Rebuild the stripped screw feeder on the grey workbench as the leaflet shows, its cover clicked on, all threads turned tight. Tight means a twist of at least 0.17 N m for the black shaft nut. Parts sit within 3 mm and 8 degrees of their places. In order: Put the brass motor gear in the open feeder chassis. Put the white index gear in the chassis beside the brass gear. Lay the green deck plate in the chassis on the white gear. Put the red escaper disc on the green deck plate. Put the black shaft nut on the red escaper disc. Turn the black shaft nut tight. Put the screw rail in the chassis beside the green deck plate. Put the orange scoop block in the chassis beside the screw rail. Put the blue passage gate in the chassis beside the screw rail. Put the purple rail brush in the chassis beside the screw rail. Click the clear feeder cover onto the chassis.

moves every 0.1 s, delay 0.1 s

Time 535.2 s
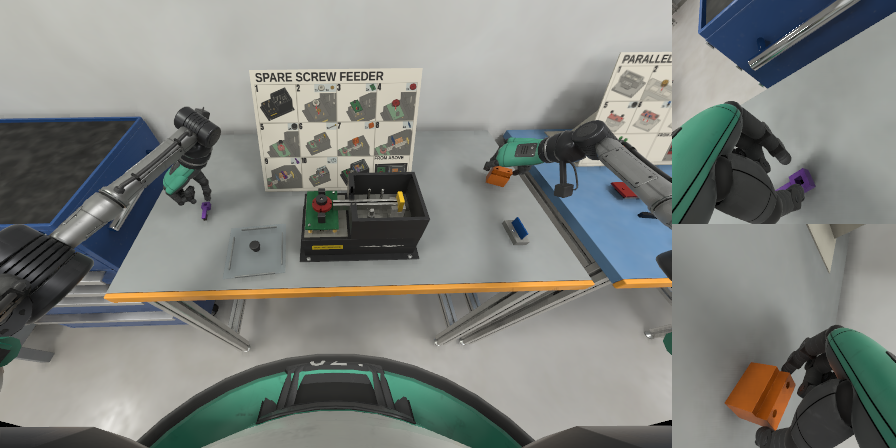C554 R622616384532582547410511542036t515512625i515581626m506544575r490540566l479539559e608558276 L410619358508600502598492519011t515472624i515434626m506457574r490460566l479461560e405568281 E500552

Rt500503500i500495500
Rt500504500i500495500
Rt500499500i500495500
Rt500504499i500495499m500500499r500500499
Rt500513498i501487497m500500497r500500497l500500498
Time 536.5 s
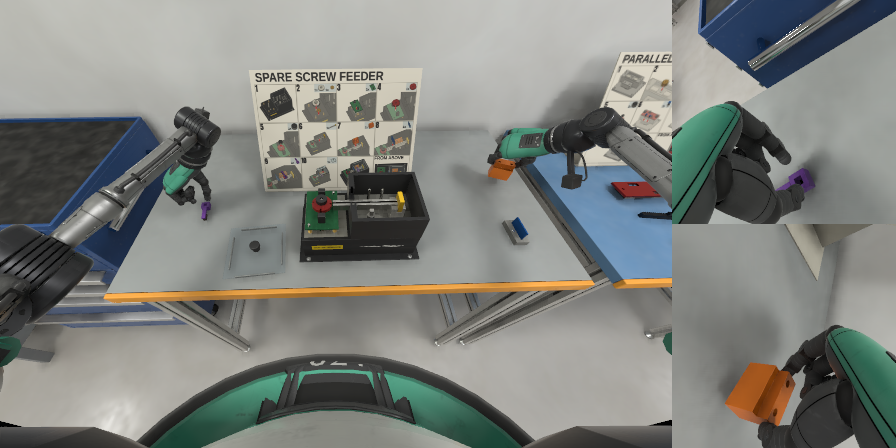C554 R618607383531582547409511541028t515516624i515575625m506544567r490540560l479540554e611556273 L410619358508600502598492519011t515472624i515434626m506457574r490460566l479461560e404568281 E500552

R468456486500495500500
R465457485500495501500m500500497l500501498e513483487
R462461484500495501500
R459464483500495500500m500501498r499501499l500501499
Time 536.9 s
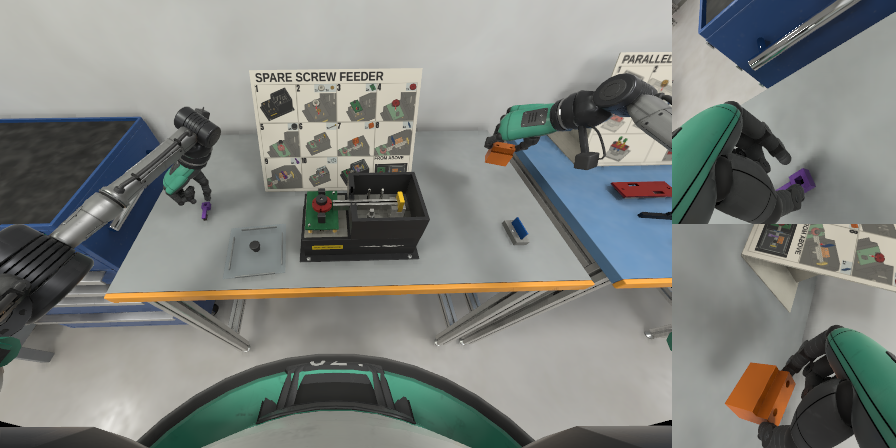C554 R604589377528582550407511535028t515516624i515575625m506544564r490541557l479541552e618550266 L410619358508600502598492519011t515472624i515434626m506457574r490460566l479461560e405568281 E500552

R456469482500494500500
R454474481499494501500
R451481481499493501500r500501499
R449487480500493500500
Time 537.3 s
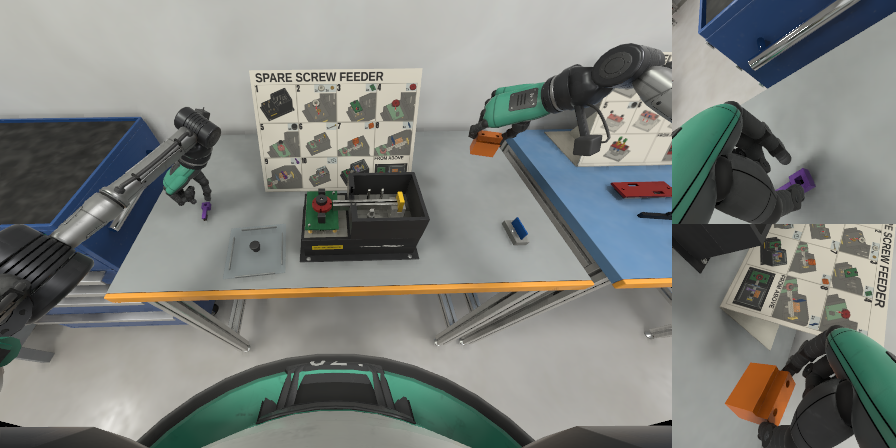C554 R585577370524582551404511527029t515516624i515575625m506545563r490542557l478542551e620546263 L410619358508600502598492519011t515472624i515434626m506457574r490460566l479461560e405568281 E500552

R448492479500493501500
R448496478500493501500e498500504
R447500478500492501500e496501507
R447501478500492500500
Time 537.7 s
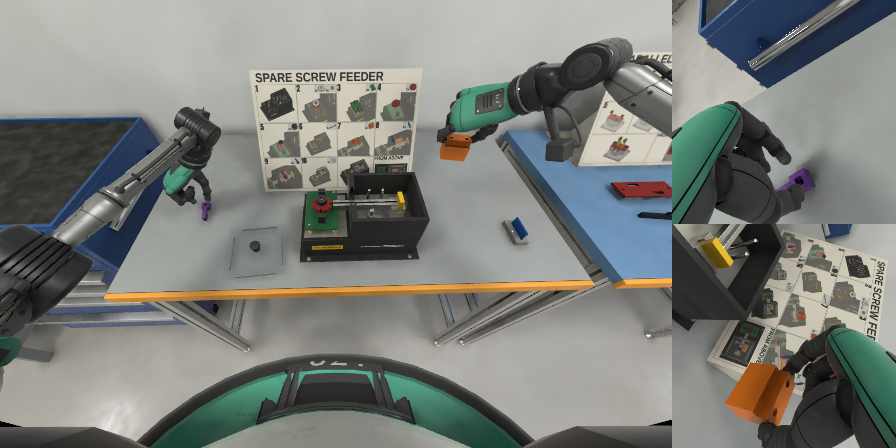C554 R563575361519582554402511517029t515516624i515575625m506545563r490542556l478542551e620546264 L410619358508600502598492519011t515472624i515434626m506457574r490460566l479461560e405568281 E500552

R447503478500493500500
R447505478500493500500
R448507479500493501500
R451508479500493501500
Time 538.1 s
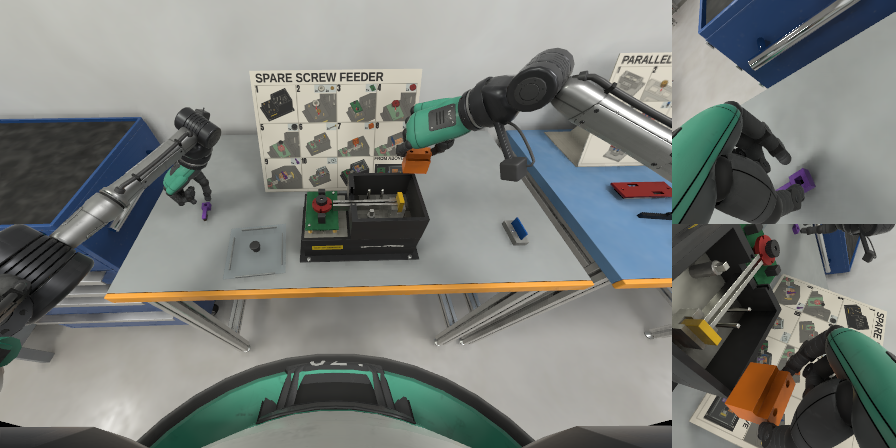C554 R541577353513582556401511507029t515516624i515575625m506545563r490542556l478542551e616549268 L410619358508600502598492519011t515472624i515434626m506457574r490460566l479461560e405568281 E500552

R459510482500494501500
R469512487500495500500
R482512493
R493510497 L500500500
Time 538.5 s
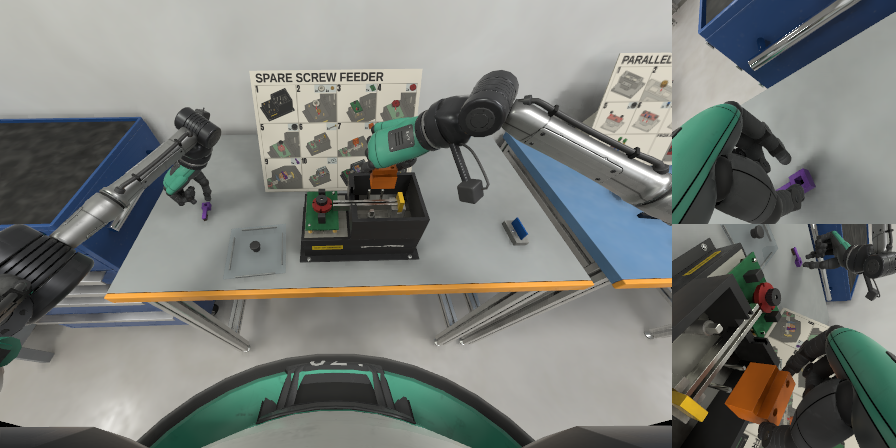C554 R525582346509582556401511499029t515516624i515575625m506545563r490542556l478542551e611554274 L410619358508600502598492519011t515472624i515434626m506457574r490460566l479461560e405568281 E500552

hold
hold
hold
hold
R500500500
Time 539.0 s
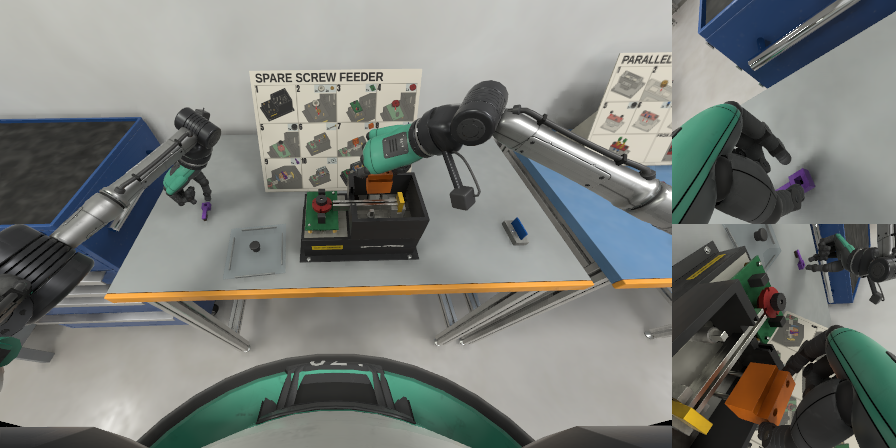C554 R524584346508582556401511499029t515516624i515575625m506545563r490542556l478542551e610555275 L410619358508600502598492519011t515472624i515434626m506457574r490460566l479461560e405568281 E500552

R500501502498499501500
R499502503497499502500
R499502503
R500502501
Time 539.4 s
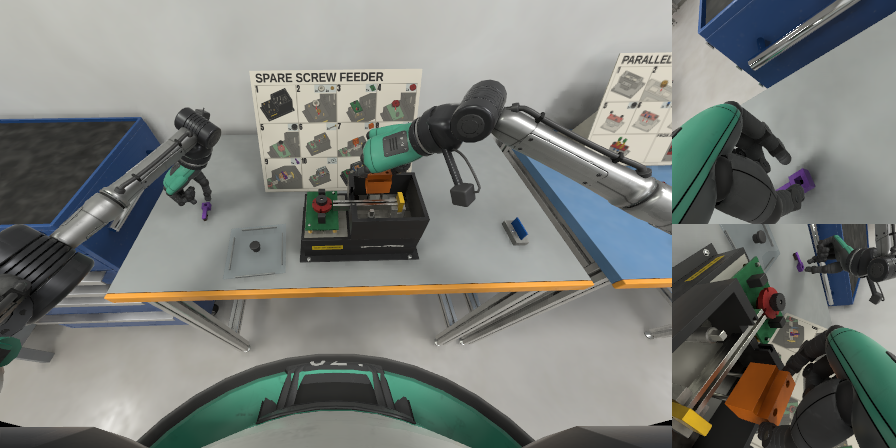C554 R524585347506584554400509498029t515516624i515575625m506545563r490542556l478542551e610555275 L410619358508600502598492519011t515472624i515434626m506457574r490460566l479461560e405568281 E500552

R500503500
R500504499
R500505499
R500505500
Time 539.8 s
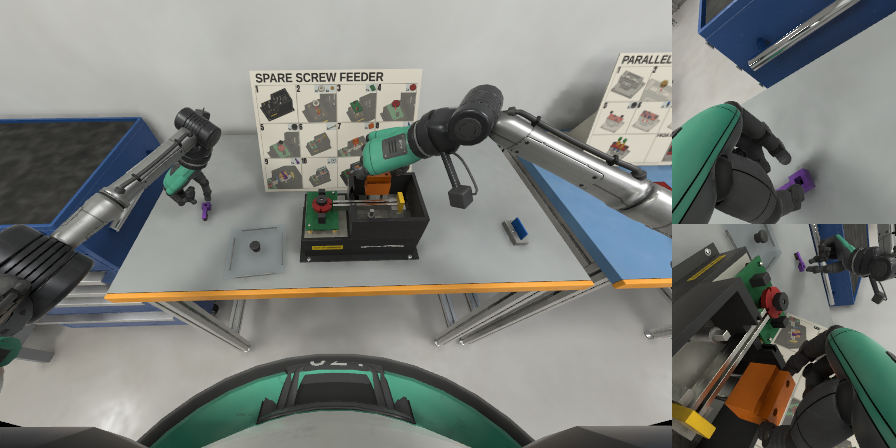C554 R524586347506584554400509498029t515516624i515575625m506545563r490542556l478542551e610556275 L410619358508600502598492519011t515472624i515434626m506457574r490460566l479461560e405568281 E500552

R500505500
R500505500
R500505499
R500505499
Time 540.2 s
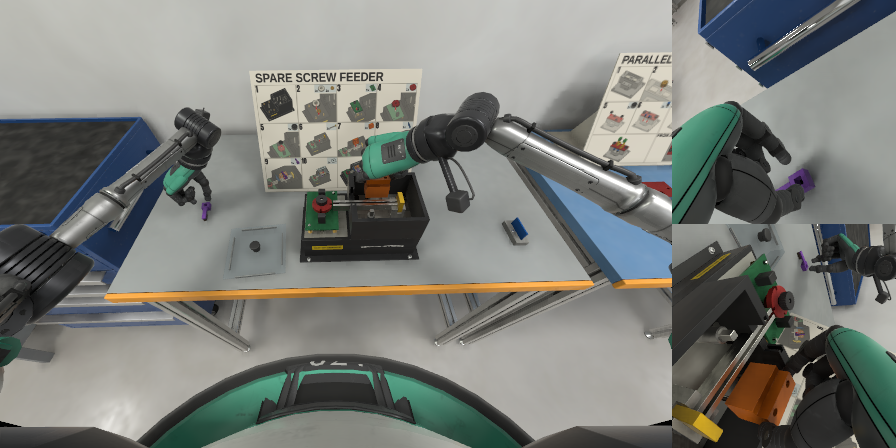C554 R524589347506584554400509498029t515516624i515575625m506545563r490542556l478542551e610556274 L410619358508600502598492519011t515472624i515434626m506457574r490460566l479461560e405568281 E500552

R500505499
R500505500
R500505500
R500504500
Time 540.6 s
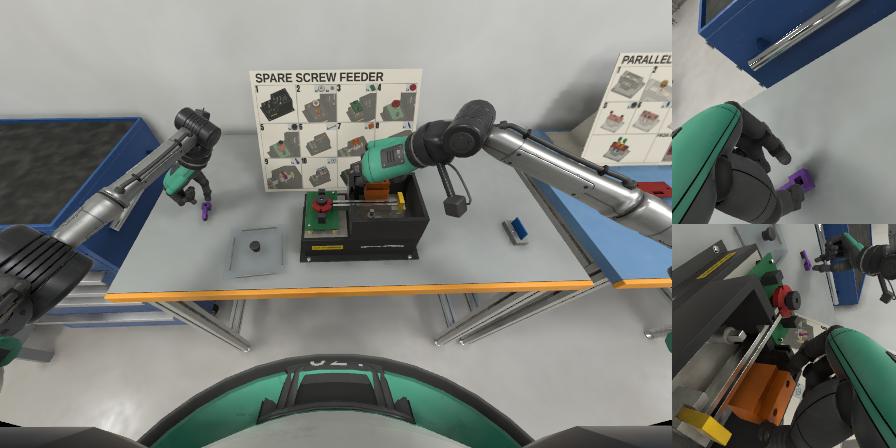C554 R524591347506584554400509498029t515516624i515575625m506545563r490542556l478542551e610557274 L410619358508600502598492519011t515472624i515434626m506457574r490460566l479461560e405568281 E500552

R500504500
R500505499
R500506499
R500505499
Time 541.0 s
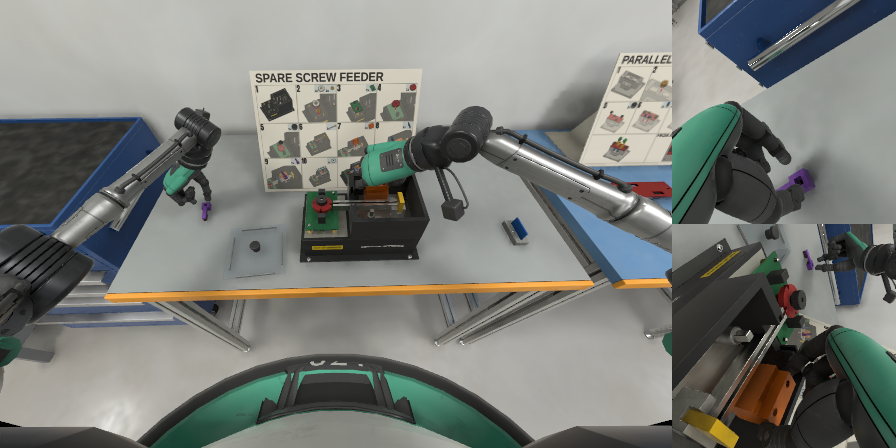C554 R524593347506584554400509498029t515516624i515575625m506545563r490542556l478542551e609558274 L410619358508600502598492519011t515472624i515434626m506457574r490460566l479461560e405568281 E500552

R500505500
R499505500
R500504500
R500504500
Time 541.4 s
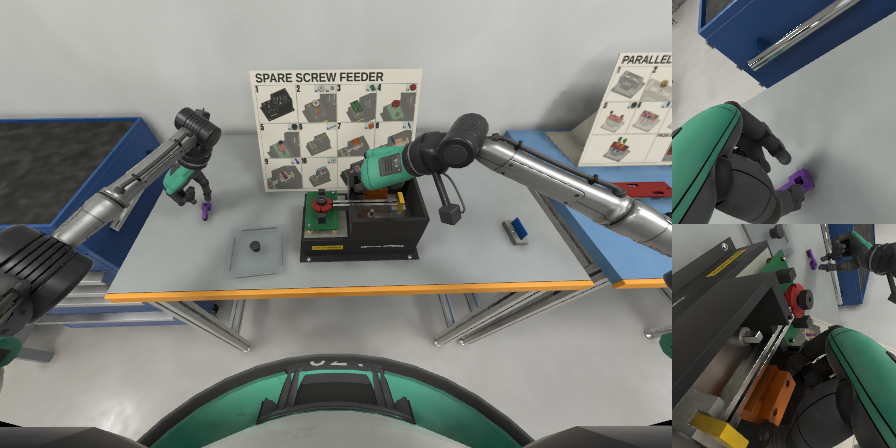C554 R524596347506584554400509498029t515516624i515575625m506545563r490542556l478542551e609559273 L410619358508600502598492519011t515472624i515434626m506457574r490460566l479461560e405568281 E500552

R500505500
R500505499
R500505499
R500505500
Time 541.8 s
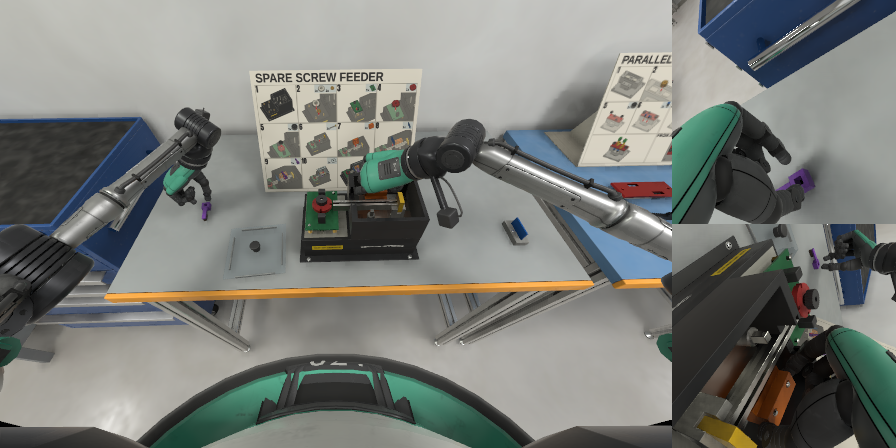C554 R524598347506584554400509498029t515516624i515575625m506545563r490542556l478542551e609560273 L410619358508600502598492519011t515472624i515434626m506457574r490460566l479461560e405568281 E500552

R500504500
R500503500
hold
hold
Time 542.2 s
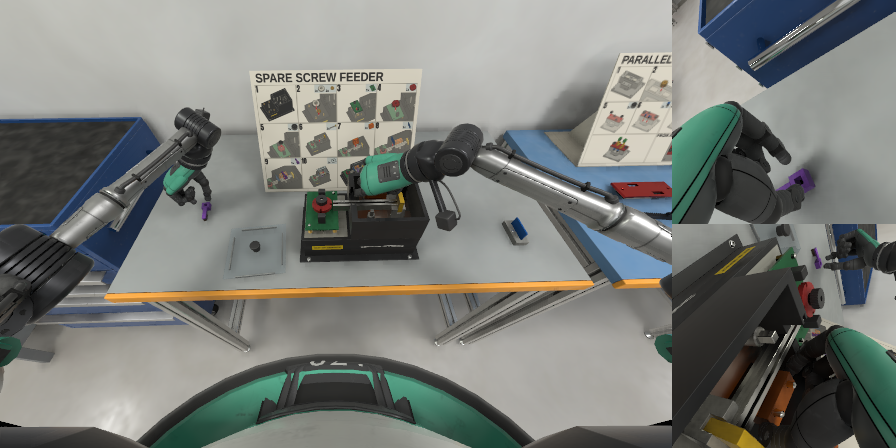C554 R524599347506584554400509498029t515516624i515575625m506545563r490542556l478542551e609560273 L410619358508600502598492519011t515472624i515434626m506457574r490460566l479461560e405568281 E500552

hold
Rt501513498i502486497
Rt500501500i500499500
Rt500499500i500501500
Rt500499500i500502500
Rt500499500i500502500
Rt500498500i500502500
Rt500496500i500504500m500499504r500498502l500499502
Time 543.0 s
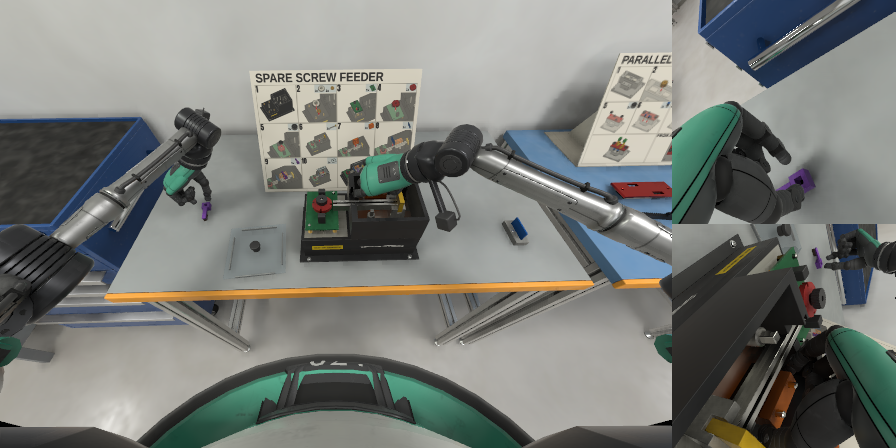C554 R524600347507584554400509498033t515513624i515578625m506545563r490542556l478542551e609560272 L410619358508600502598492519011t515472624i515434626m506457574r490460566l479461560e405568281 E500552

Rm500498507r500498506l500499503
Rt501497500i500504500m500499509l500499503
Ri500504500l501499505
Ri500504500m500501504r500500502
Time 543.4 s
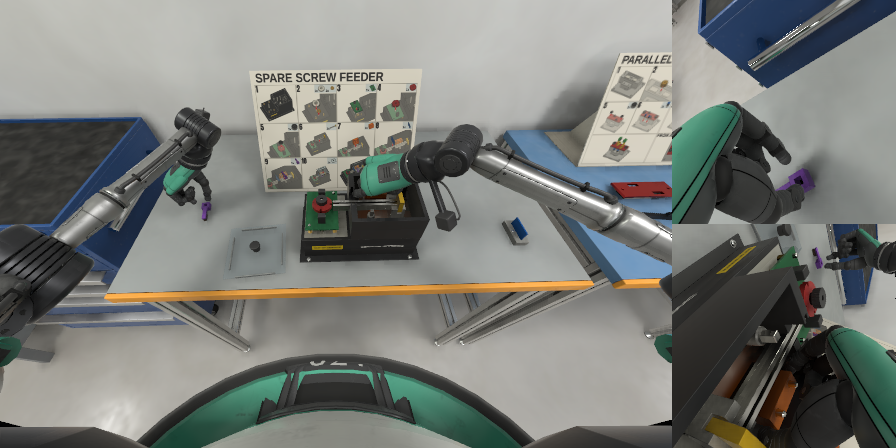C554 R524600347507584554400509498034t514512624i515580626m506543571r490540562l478540555e609560272 L410619358508600502598492519011t515472624i515434626m506457574r490460566l479461560e405568281 E500552

Ri500505500m500500502r500500502l501499504
Rm500500502r500500502l500500502
Rt502497500r500500502
Ri500505499r500500502l500500501
Rr500500502
R499497499i500506499
R499492499t502497501
